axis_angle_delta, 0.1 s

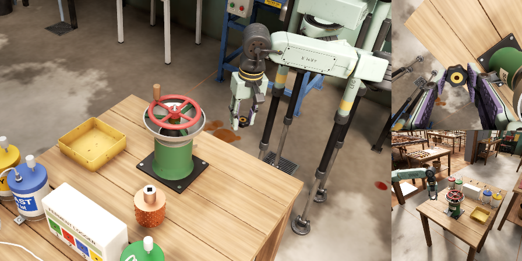R 666 -24 187, -1 0 -100, 76 -64 0, 38. Base. Camera 1479 342 902, -63 -41 -66, -58 81 6

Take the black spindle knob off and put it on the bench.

position: -0.1 0.2 -5.1; rotation: 0.00 -0.01 -1.00 9.2; gripper: 2.8
base: 0.0 0.0 0.0
